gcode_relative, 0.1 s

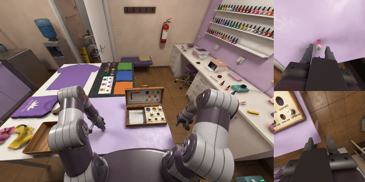R 318 -363 969, 0 -1 -100, -20 -98 1, 45. L 375 280 871, -1 0 -100, -51 -86 1, 43. Base. Camera 23 -5 1661, 70 -4 -71, -6 -100 0

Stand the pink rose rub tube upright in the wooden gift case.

T2 G91 G1 X0.1 Y0.5 Z-6.4
